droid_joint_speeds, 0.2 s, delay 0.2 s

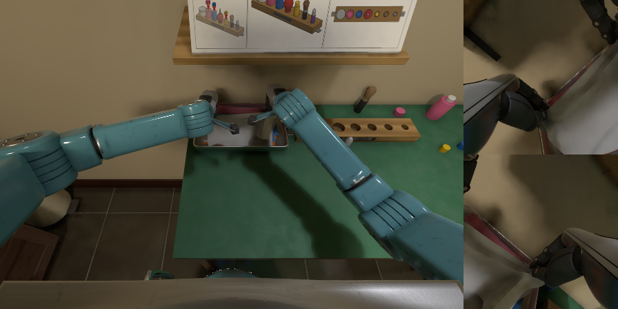R joints 38 13 -38 88 -5 -64 43, 617 -120 866, 28 -1 -96, 96 -2 28, 0, tips 14 43 123, 22 49 125, 5 52 124. L joints 63 20 -82 85 7 -65 79, 603 60 854, 28 0 -96, -96 2 -28, 0, tips 14 -49 120, 22 -56 126, 4 -57 125. Torso joints 319. Base. Head 0 57. Camera 134 0 1361, 54 0 -84, 0 -100 0

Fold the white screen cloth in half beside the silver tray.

[0.00, 0.00, 0.00, 0.00, 0.00, 0.00, 0.00, 1.00, 0.000, 0.000, 0.000, 0.000, 0.000, 0.000, 0.000, 0.000, 0.000, 0.00, 0.00, 0.00, 0.00, 0.00, 0.00, 0.00, 1.00, 0.000, 0.000, 0.000, 0.000, 0.000, 0.000, 0.000, 0.000, 0.000, 0.000, 0.000, 0.000, 0.00, 0.00, 0.00]
